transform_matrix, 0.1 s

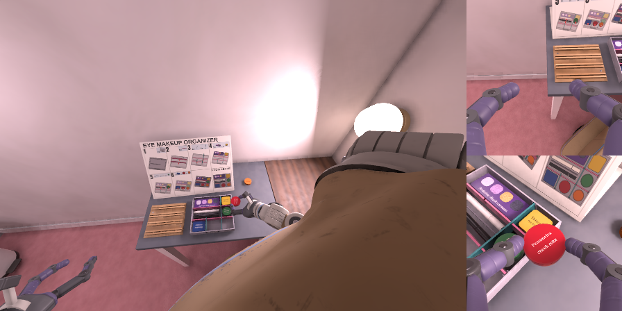R 301 -276 78, 76 6 -64, 8 -100 0, 41, tips 0 -29 146, 0 29 146. L 390 215 260, 62 -44 -64, -58 -82 0, 52, tips 0 34 146, 0 -34 146. Base. Head -41 48. Camera 71 -52 755, 50 -44 -74, -66 -75 0
right matrix: 0.639 0.081 0.765 0.301 0.054 -0.997 0.060 -0.276 0.767 0.003 -0.641 0.078; gripper: 0.041; thumb: 0.000 -0.029 0.146; index: 0.000 0.029 0.146
left matrix: 0.525 -0.579 0.624 0.390 -0.373 -0.815 -0.443 0.215 0.765 0.000 -0.644 0.260; gripper: 0.052; thumb: 0.000 0.034 0.146; index: 0.000 -0.034 0.146
base: 0.000 0.000 0.000
head: -0.723 0.838

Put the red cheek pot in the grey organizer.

right matrix: 0.638 0.115 0.762 0.302 0.077 -0.993 0.086 -0.220 0.766 0.004 -0.642 0.075; gripper: 0.026; thumb: 0.000 -0.020 0.143; index: 0.000 0.015 0.143
left matrix: 0.525 -0.579 0.624 0.390 -0.373 -0.815 -0.443 0.216 0.765 0.000 -0.644 0.260; thumb: 0.000 0.035 0.146
